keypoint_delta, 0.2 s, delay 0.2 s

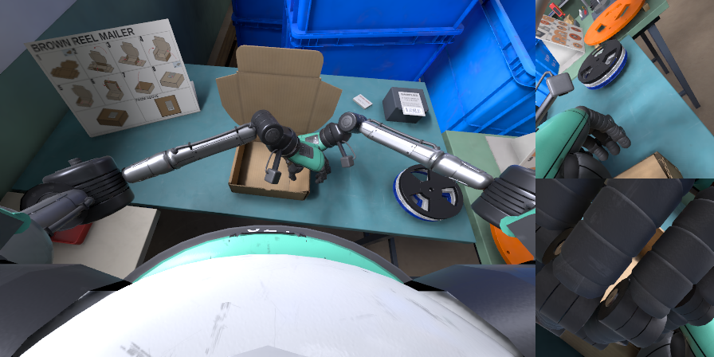R 113 599 344, -1 100 0, -100 -1 4, 46, tips 15 18 124, 21 80 125, 4 78 126, -13 77 122, -28 80 109. L 109 519 255, 5 100 -1, -100 5 8, 53, tips 15 -13 125, 21 -81 126, 4 -82 126, -13 -82 121, -27 -84 109. Base. Head 0 63. Camera 626, 0 90 44, 100 0 0

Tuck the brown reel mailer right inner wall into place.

R500500500495499500504499500t500503500i500498500m500500500r500500500l501499500 L505547497512499501484501503t501485498i500507499m500505499r500504500l500505500 B500500500
